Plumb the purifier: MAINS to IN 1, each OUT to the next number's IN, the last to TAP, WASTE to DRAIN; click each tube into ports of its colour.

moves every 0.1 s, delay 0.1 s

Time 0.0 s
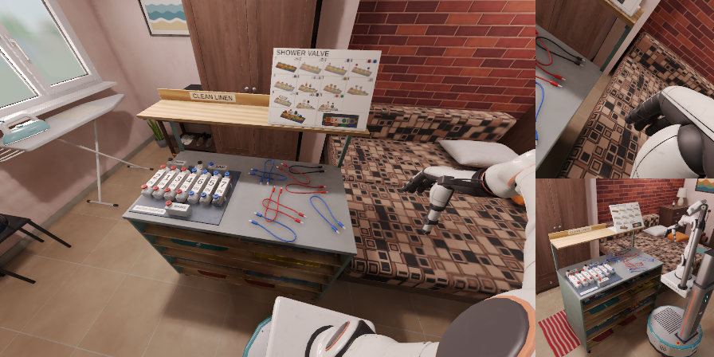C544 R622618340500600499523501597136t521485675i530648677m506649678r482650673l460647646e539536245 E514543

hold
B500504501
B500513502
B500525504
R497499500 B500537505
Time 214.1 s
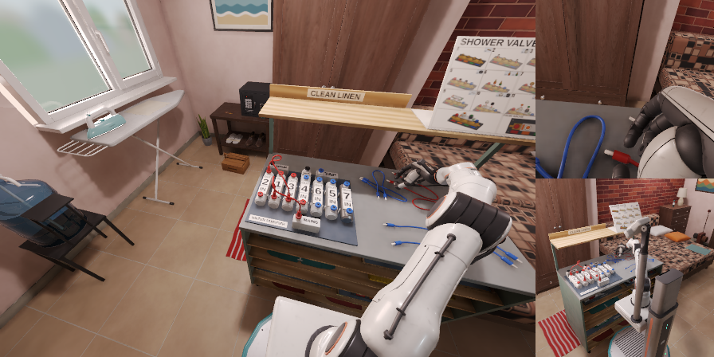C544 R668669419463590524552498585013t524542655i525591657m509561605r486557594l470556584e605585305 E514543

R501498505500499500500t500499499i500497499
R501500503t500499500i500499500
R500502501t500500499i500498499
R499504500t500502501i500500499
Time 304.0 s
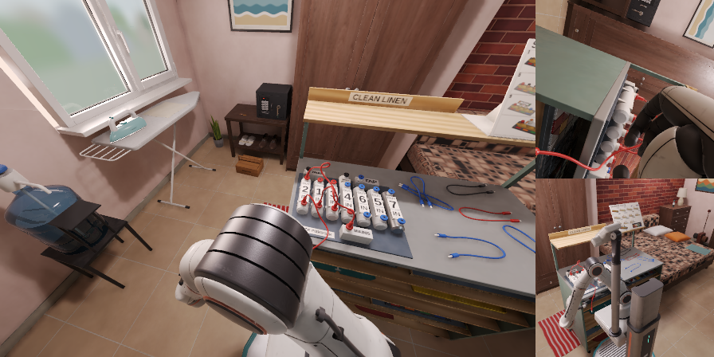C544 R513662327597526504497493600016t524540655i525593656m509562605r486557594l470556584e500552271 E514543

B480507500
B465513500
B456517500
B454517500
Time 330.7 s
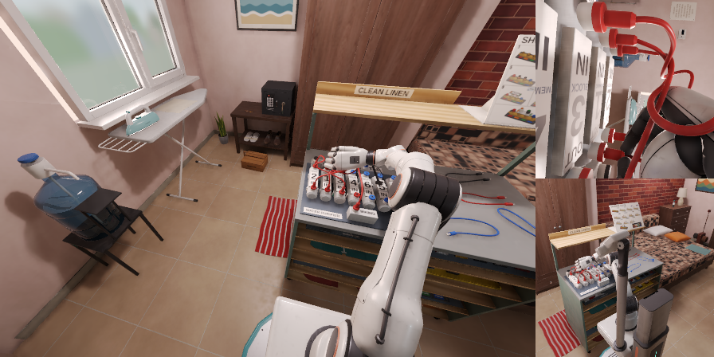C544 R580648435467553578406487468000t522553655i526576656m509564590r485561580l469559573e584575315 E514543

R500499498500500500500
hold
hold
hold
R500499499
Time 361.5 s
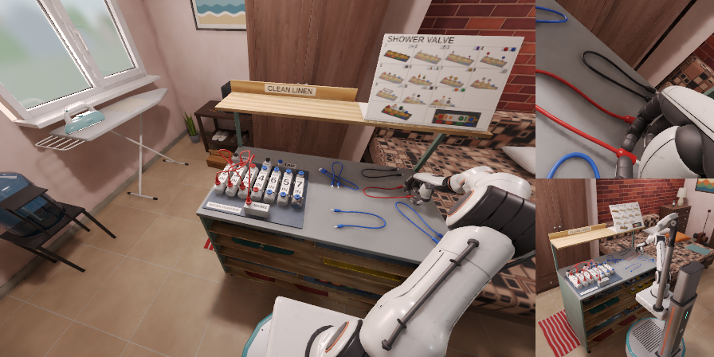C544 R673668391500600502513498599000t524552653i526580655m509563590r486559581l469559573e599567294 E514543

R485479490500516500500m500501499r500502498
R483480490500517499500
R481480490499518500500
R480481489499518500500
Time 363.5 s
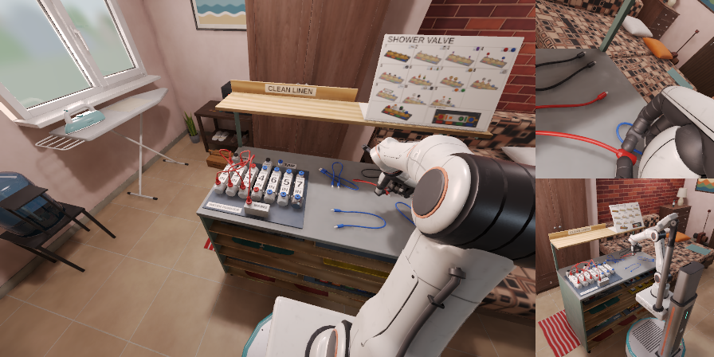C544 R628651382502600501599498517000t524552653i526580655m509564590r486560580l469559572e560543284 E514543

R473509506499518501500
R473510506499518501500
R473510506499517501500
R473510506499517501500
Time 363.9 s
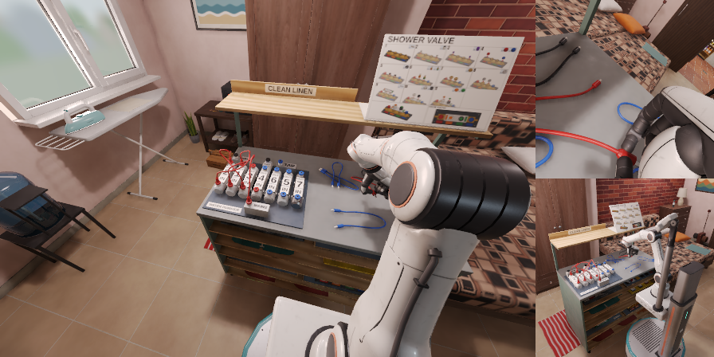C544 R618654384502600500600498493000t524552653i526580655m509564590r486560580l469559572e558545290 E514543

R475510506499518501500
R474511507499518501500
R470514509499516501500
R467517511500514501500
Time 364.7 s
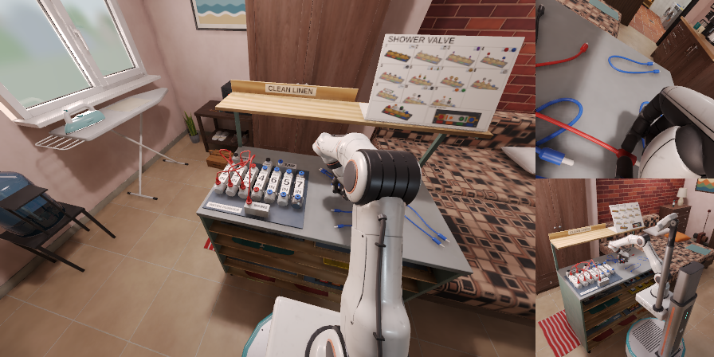C544 R591668393502600498585497448000t524552653i526580655m509564590r486560580l469559572e552561313 E514543

R483512506501505501500t506524488m500500499r500501499
R487511504
R490509502
R494507502
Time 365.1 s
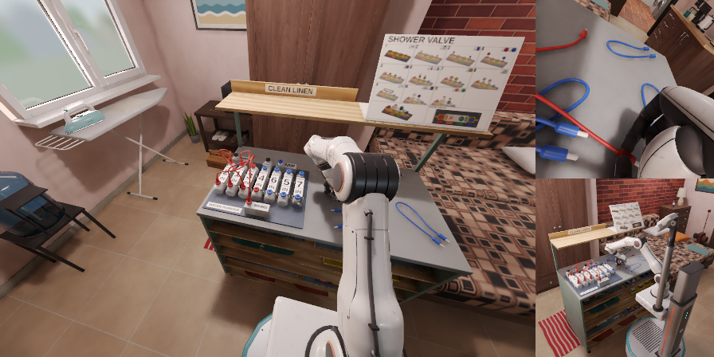C544 R584673395502600499583498444000t525553654i526580656m509564589r486561579l469559572e549565317 E514543

R497503501
hold
hold
hold
hold
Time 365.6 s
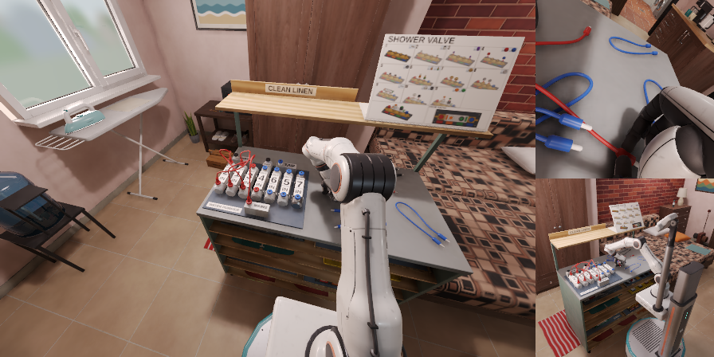C544 R583674396501600499583498444000t525553654i526580656m509564589r486561579l469559572e549565317 E514543

hold
R502499498
hold
hold
R501500499
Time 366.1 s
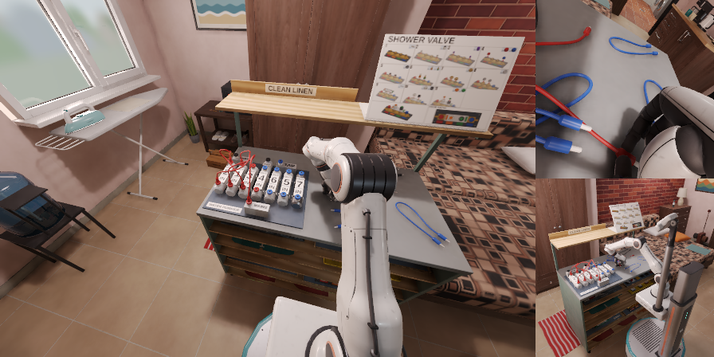C544 R584674396501600499583498444000t525553654i526580656m509564589r486561579l469559572e549565317 E514543

hold
hold
hold
R500499499
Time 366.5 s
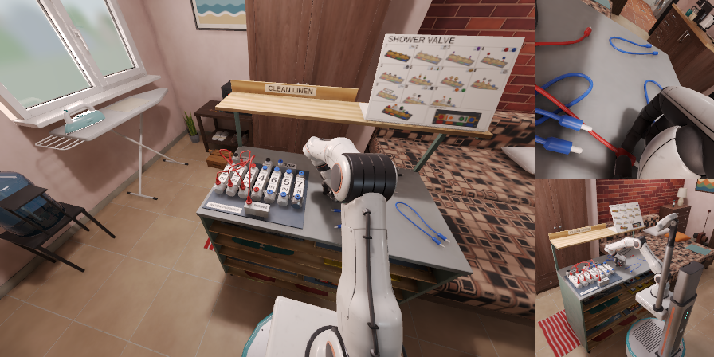C544 R584674396501600499583498444000t525553654i526580656m509564589r486561579l469559572e549565317 E514543

hold
Rt502512495i503488494
Rt500499500i500499500
Ri500501500
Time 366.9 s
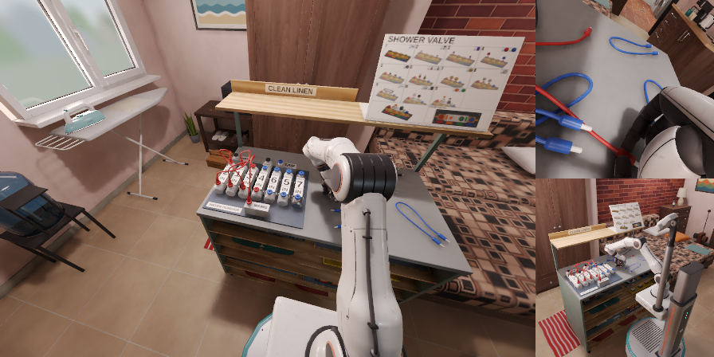C544 R584674396501600499583498444000t525552654i527581656m509564589r486561579l469559572e549565317 E514543

Rt500499499i499501499
Rt500499499i499502499
Rt500498500i499502500
Rt500491500i499509500m500498506r500498505l501498504
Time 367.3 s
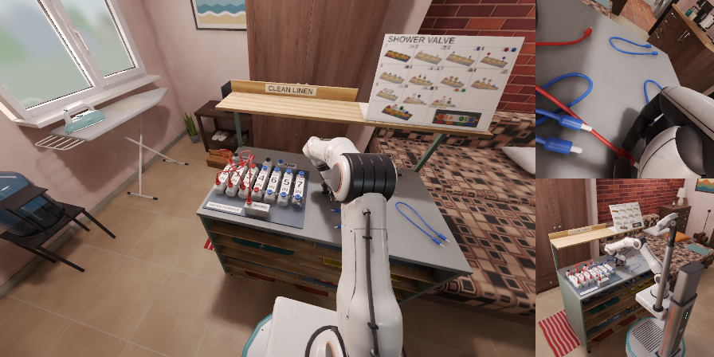C544 R584674396501600499583498444003t525549653i526583656m509564589r486561579l469559572e549565317 E514543

Rt499490501i498512500m500497510l500498504
Rt499493501i498511500m500498512r500498510l501497508
Rm500500509r500498507l500499505
Ri500502501m499501506r499500505l500500505
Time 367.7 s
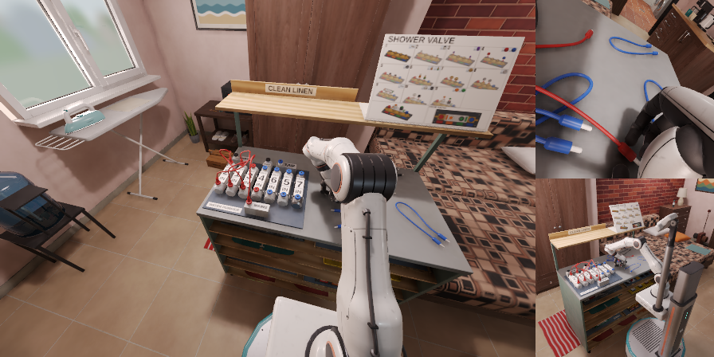C544 R584674396501600499583498445016t525540654i524595656m509561600r486558587l469556579e549565317 E514543

Ri500500501r500500503l500500502
R500493499m500500502r500500503l501500502
R500483499500498500500i500499501l501500502
R502478499501491502500i500498500m500500501r500499502l501500502
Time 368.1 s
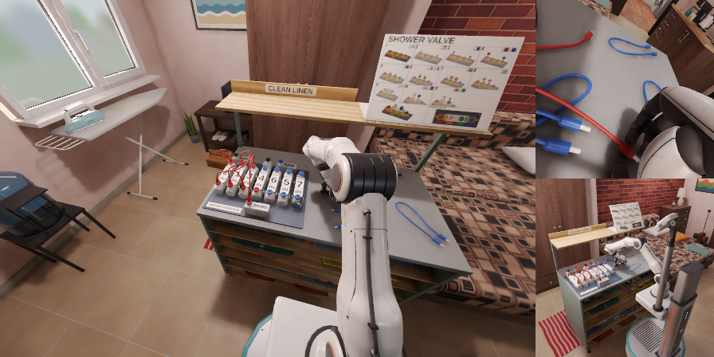C544 R584673396501600499583498445017t524540655i524596657m509562605r486558592l469556582e549565317 E514543

R505480499503481504500i500498500
R510485498504474505500l500499501
R512489497505471505500i500499500l500499501
R513493497505471505500
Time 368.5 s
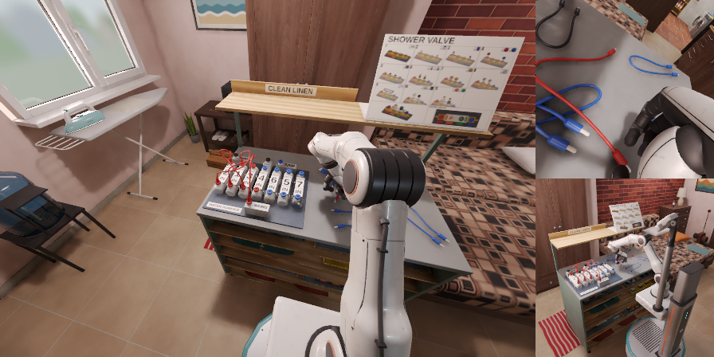C544 R587665396494600503597506477016t524540655i524594657m509562605r486557594l469555584e551553304 E514543

R514495498505471505500
R513496499505471505500
R513496499505471505500
R513496498505471505500
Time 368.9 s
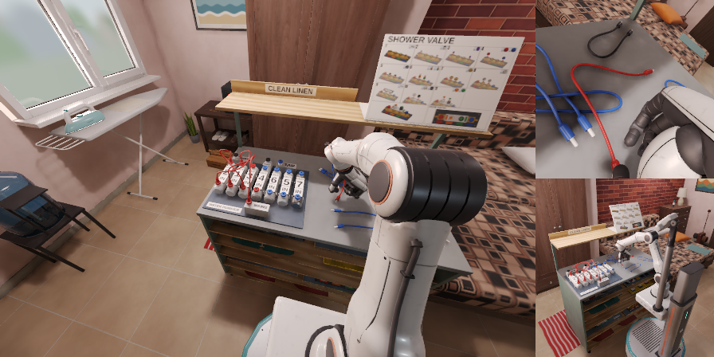C544 R591664396484599504597515521016t524540655i524594657m509562605r486557594l469555585e555546292 E514543

R512497498505472505500
R510497499505474505500
R509497499505477504500
R509498499504480504500
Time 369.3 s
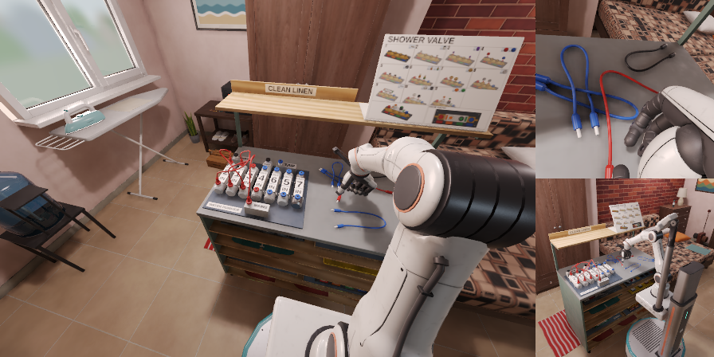C544 R595663395476597501580519558016t524540655i524594657m509562605r486557594l469555585e559544286 E514543

R508498499504482504500
R508498500504483504500
R507498500504483504500
R507498500503482504500
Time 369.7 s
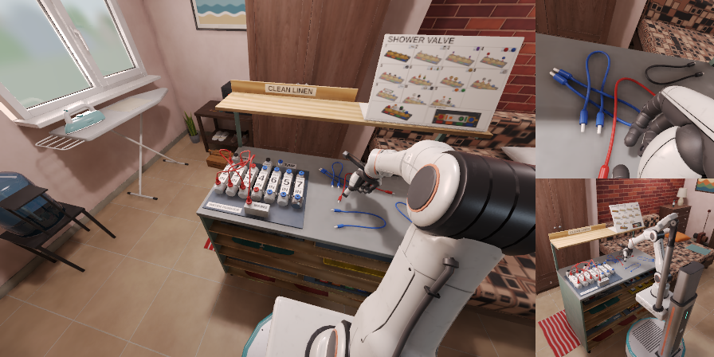C544 R598663395471596498560520577016t524540655i524594657m509562605r486557594l469555585e563544286 E514543

R507498500503481504500
R507498500504481504500
R507499500504480504500
R508498500504477505500
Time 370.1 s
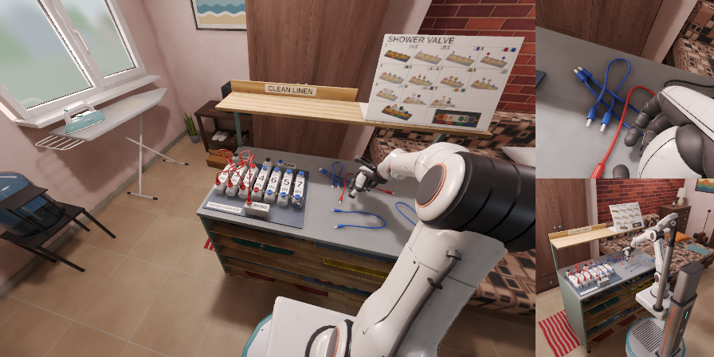C544 R600662395468595494538519590016t524540655i524594657m509562605r486557594l469555585e567546288 E514543

R509498500504475506500
R510499500505473506500
R510499500505471507500
R510499500504471507500
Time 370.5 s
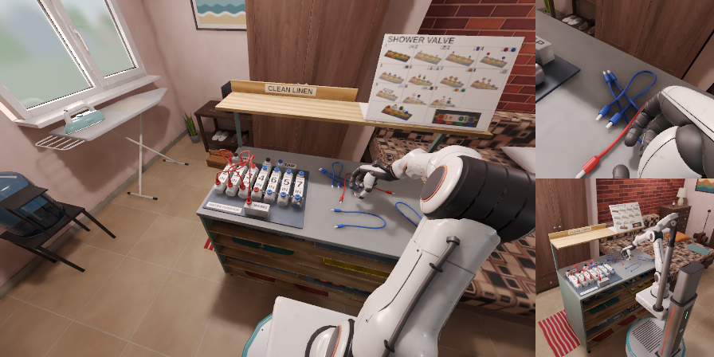C544 R604662395466593485494514599016t524540655i524594657m509562605r486557594l469555585e579555296 E514543

R510499500504471507500
R511499499504471507500
R511500499504471507500
R510503497504471506500
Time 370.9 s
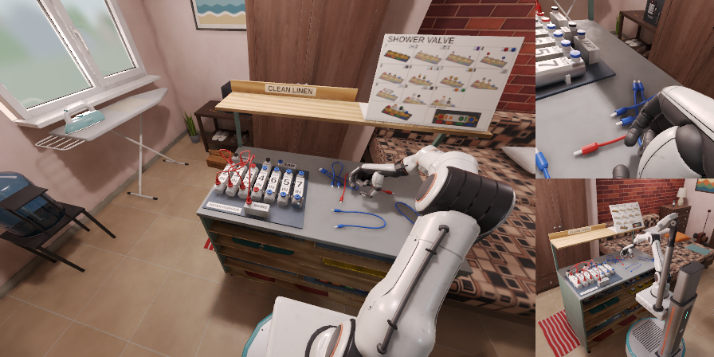C544 R609661394467591476452506587016t524540655i524594657m509562605r486557594l469555585e590570306 E514543

R507507496503472506500
R501512495502479505500
R495516494501487504500
R494511495500494502500
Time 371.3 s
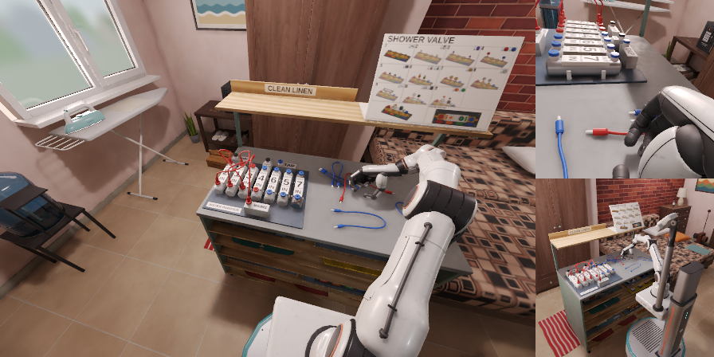C544 R611666392470590470427498568016t524540655i524594657m509562605r486557594l469555585e596585313 E514543

R497504497499498501500
R499499499
hold
hold
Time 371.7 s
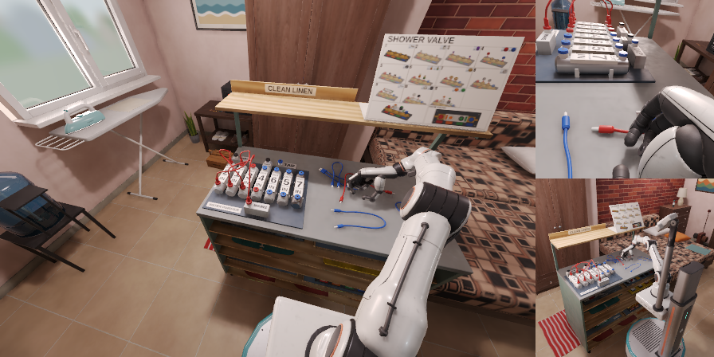C544 R610667392470590469426498567016t524540655i524594657m509562605r486557594l469555585e596586314 E514543

hold
hold
R499499499
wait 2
R491498497
R482496495500499500500t500502499i500496499m500500499r500500499l501500499
R474493493500495500500t500501500i500497500m500500501r499500500l501500500
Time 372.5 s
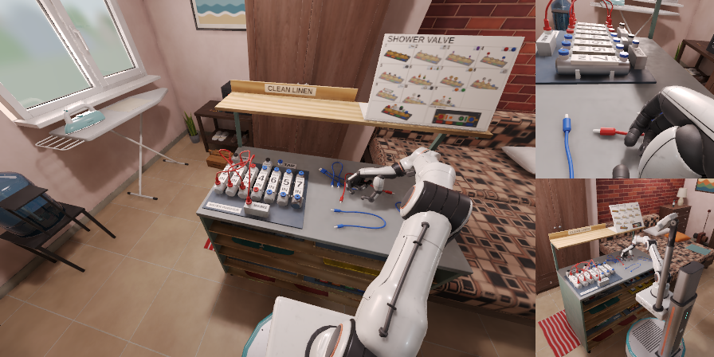C544 R608667391469590468426498567016t524540655i524594657m509562605r486557594l469555585e595585314 E514543

R471493493500491499500t500501499i500497499m500500501
R471495494500485499500t500505499i501495498m500500497r500501497l500501498
R473497496500480500500t500499500i500499499m500501500r500500501l500500501
R483503502499482501500t500502500i500496499m500500499r500500499l500500499
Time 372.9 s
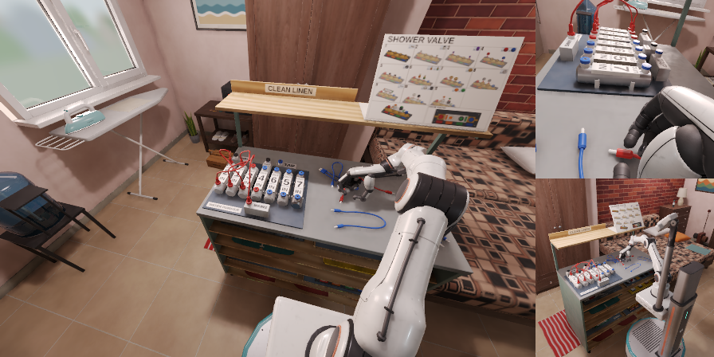C544 R595665388478590463413499550010t524544654i525589655m509561603r486557592l470556583e588579316 E514543

R493508507499487501500t500500501i500501501m500500503r500500502l500500501
R499511509499493501500t500502500i500498500m500500501r500501500
R501509507t500500501i500501501m500501502r500500501l501500501
R501505504
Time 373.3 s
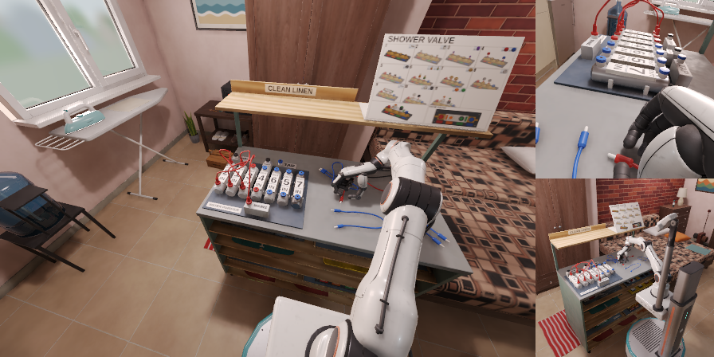C544 R594669392482590460408498539010t524544654i525589656m509561605r486557593l469556584e588590322 E514543

hold
hold
hold
R497502499501502500500
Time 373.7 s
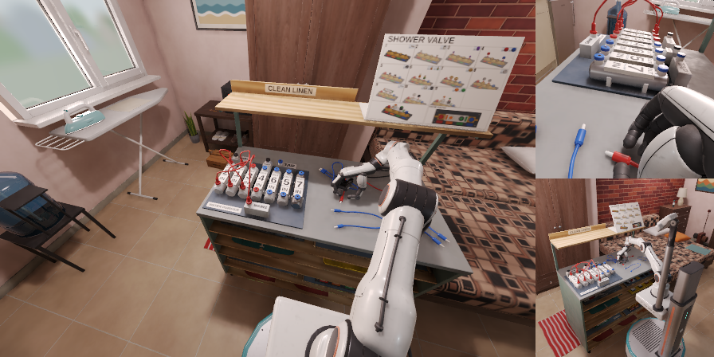C544 R594669392482590460408498539011t524544655i525590657m509562606r486557594l470555585e588591322 E514543

R494506500501503500500
R494507500500502500500
R497507500
R499504499
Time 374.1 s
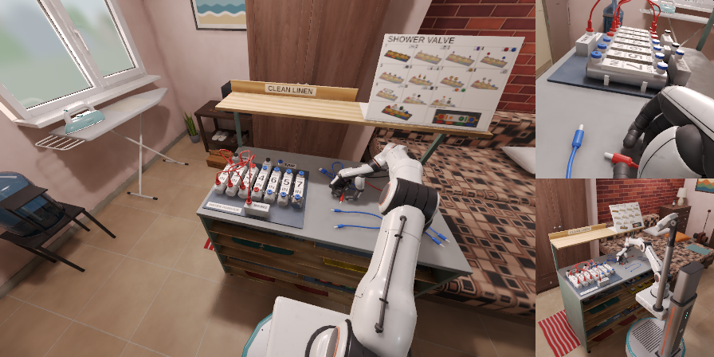C544 R592672392480590460409498541011t524544655i525590657m509562606r486557594l470555585e588589322 E514543

hold
hold
hold
hold
R500502499
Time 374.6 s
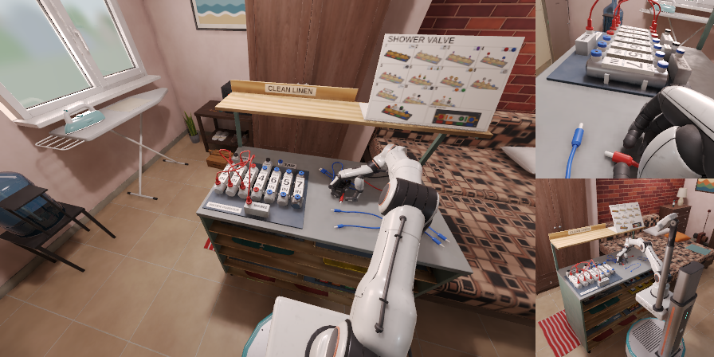C544 R592673392480590461409498541011t524544655i525590657m509562606r486557594l470555585e588589322 E514543

R500504499
R500505499
R500504499
R499503499
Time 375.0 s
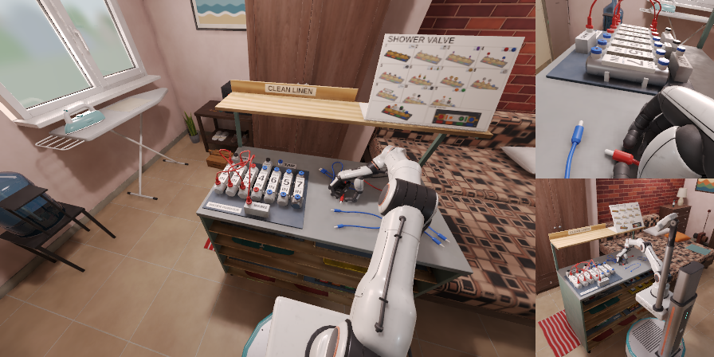C544 R592674392480590461409498541011t525544655i525590657m509562606r486557594l470555585e588590322 E514543

R499499499
Rt499500500
hold
hold
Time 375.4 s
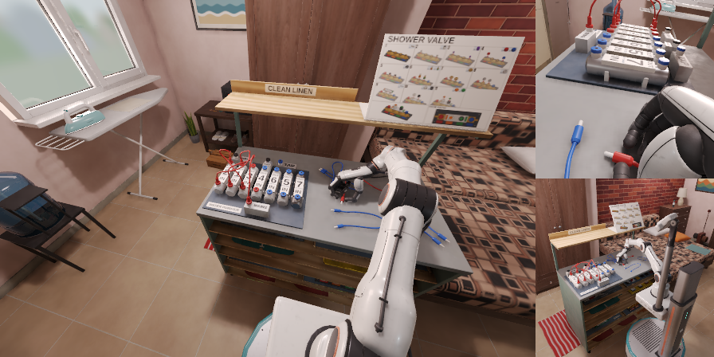C544 R592674392481590461409498541011t525544655i525590657m509562606r486557594l470555585e588590322 E514543

R500499499
hold
hold
Rt500504500i500496500
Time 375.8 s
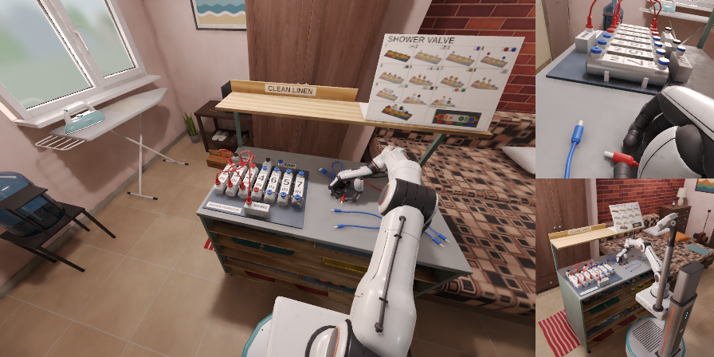C544 R592674392480590461409498541011t524544655i525590657m509562606r486557594l470555585e588590322 E514543

Rt500505500i500495500
Ri500495500
Rt500503500i501495500
Rt500502500i501495500
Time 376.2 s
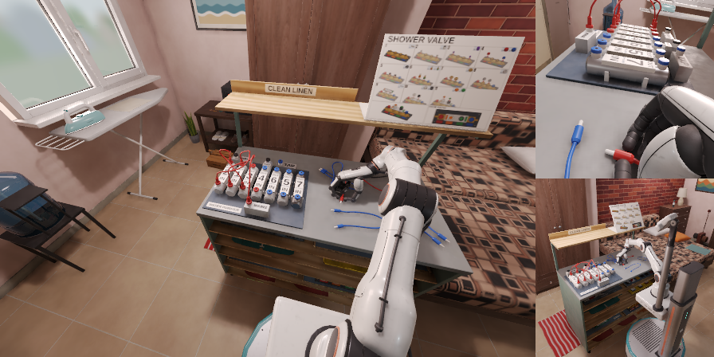C544 R592674392480590461409498541003t524548655i525585657m509562606r486557594l470555585e588590322 E514543

Rt500503500i501494500
Rt500499500i500494500
R499500499t500501499i500497498m500500499r500500499l500500499
R500502499t501506497i501495496m500500495r500500496l500500497
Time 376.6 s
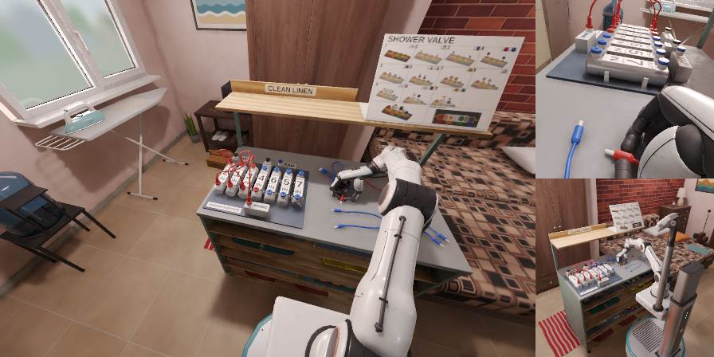C544 R592674392480590461409498541001t524548655i526580658m509562605r486557594l470555584e588590322 E514543

R500502499t502511495i502492494l501500496
R500502499t501510496m500500495r500500496l501501496
R499502499t500510496i501491496m500500496r500500496l501501496
Rm500500496r500501496
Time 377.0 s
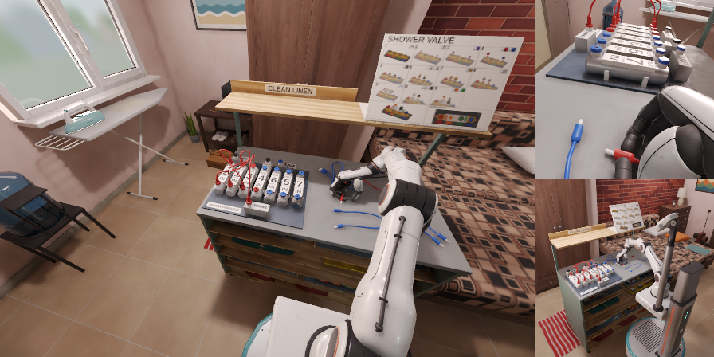C544 R592675393481590461409498541000t525550653i526579656m509562599r486557588l470556579e588591322 E514543

R499502499m500500496r500501496l501501497
R499502499500500500500m500500496r500501496l500501497
Rm500500496r500501496l500501497
Rt500509497m500500496r500501496l500501497
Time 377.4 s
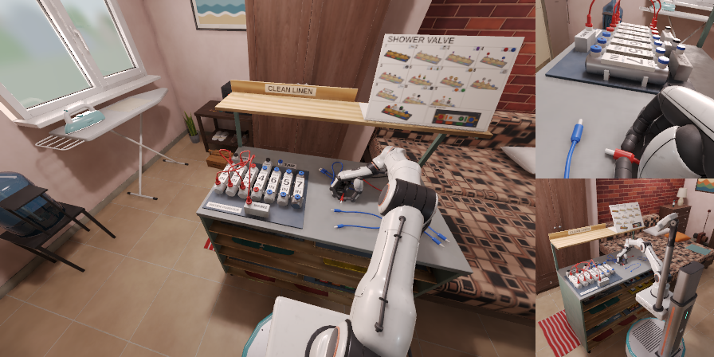C544 R592675393481590461409499541000t525550653i526580656m509562595r486558584l470558576e588590322 E514543

Rm500500496l500501497
Rm500501497r499502498l500501498
hold
hold
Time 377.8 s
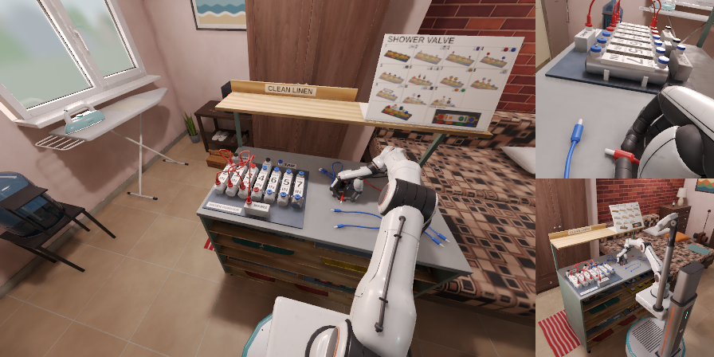C544 R592675393481590461409499541000t525550653i526580656m509563590r486559580l469559573e588590322 E514543

Rm500501499r500502499
R500499499501500499500t500513495i502488493m500501500
R499497499502502496500t502521490i504481488m500500501r500501500l501500501
R498496499504503494500t503524488i505477486m500500501
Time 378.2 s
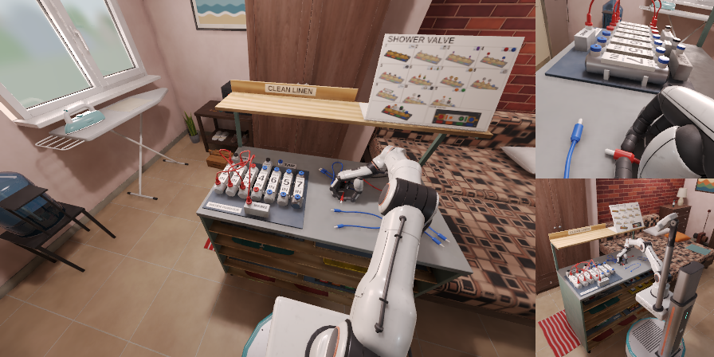C544 R592675392483591462409501543000t524551653i526580656m509564590r486561580l469559573e587587321 E514543

R499494499505503492500t503524488i505476485l501500500
R500490500505504490500m500500499r500500499l500500499
R500483500507505486500
R499477500510507482500t504524487
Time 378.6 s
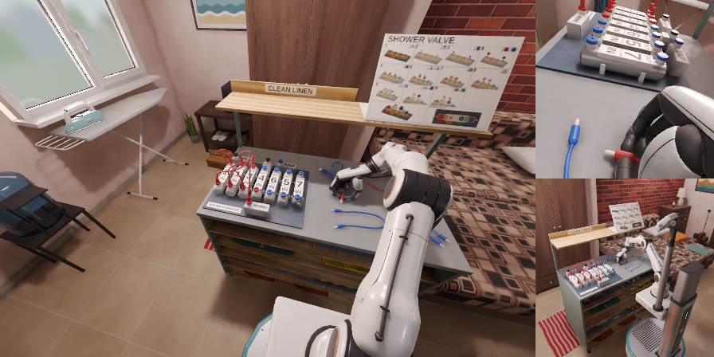C544 R593672393492594468412509547000t523552654i526579656m509564590r486561580l469559573e584578317 E514543

R499467500512508480500
R499459500512507480500
R501450498509505484500
R502445495505503490500
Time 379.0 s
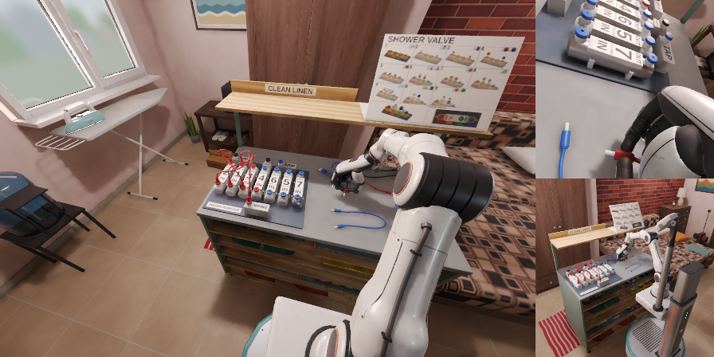C544 R594655394519597484424525560000t523552654i527579656m509564589r486561580l469559572e570553299 E514543

R508445490502502496500
R513447485501500499500
R518448481501500498500
R518449479502502495500
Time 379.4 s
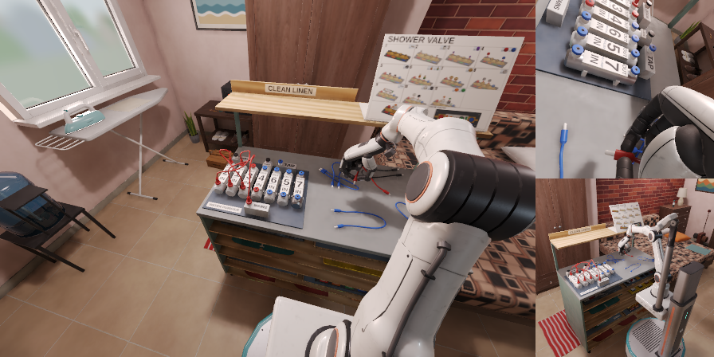C544 R600632389524596487426527562000t523552654i527579656m509564589r486561580l469559572e566546289 E514543

R517453480505505489500
R516456480507507484500
R515458480508507483500
R516456480508506483500
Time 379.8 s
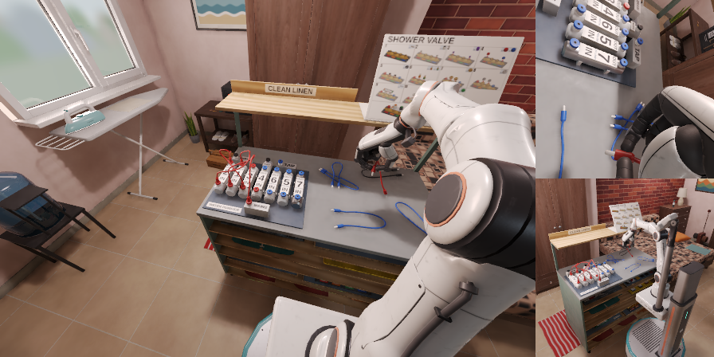C544 R608613381542591494438533571000t523552654i527579656m509564589r486561580l469559572e558539273 E514543

R517457481507505485500
R516459481507505485500
R514466484506505487500
R510471487505504489500t506525487
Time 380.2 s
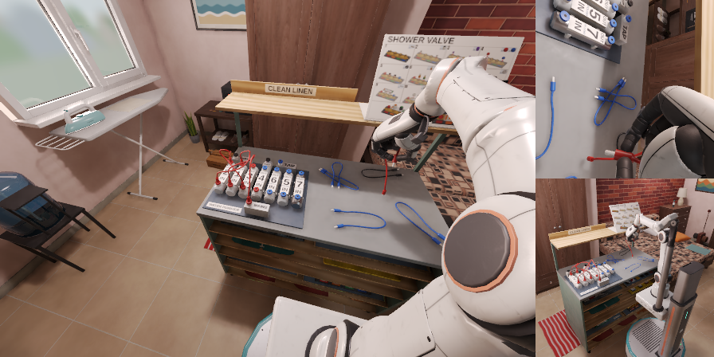C544 R615597375558582499450536578000t523552654i527579656m509564589r486561580l469559572e553536262 E514543

R507482492503503492500
hold
hold
hold
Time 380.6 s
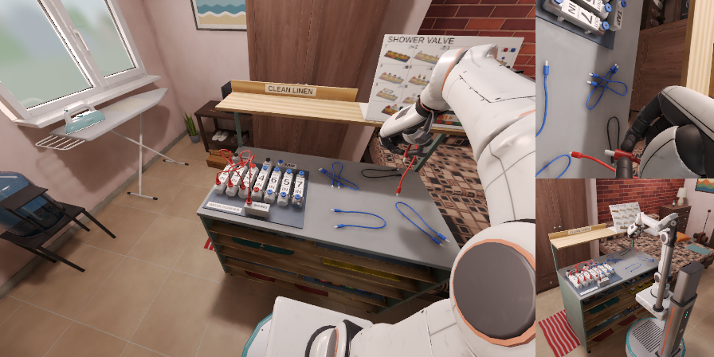C544 R618590372565576500456537582000t524552654i527579656m509564589r486561580l469559572e549536255 E514543

R500499499
hold
hold
R501499499
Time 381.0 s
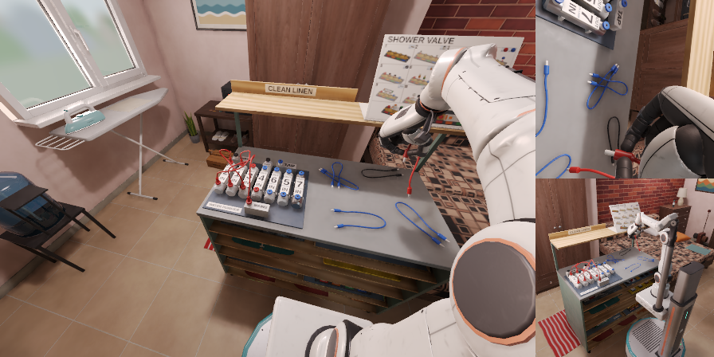C544 R618590372565576500456538581000t524552654i527579656m509564589r486561580l469559572e549536255 E514543

hold
hold
R500500499
hold
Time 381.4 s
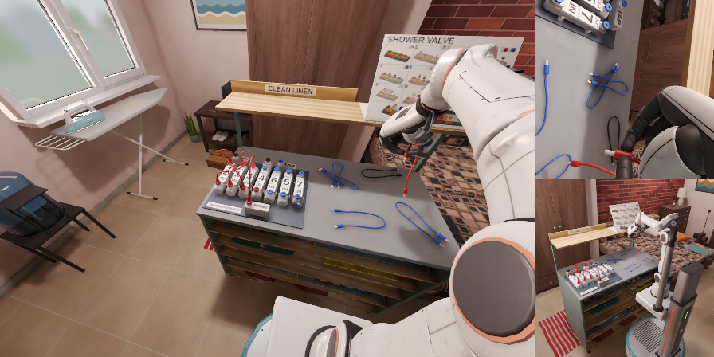C544 R618590372565576500456538581000t524552654i527579656m509564589r486561580l469559572e549536256 E514543

Ri504477486
hold
hold
hold
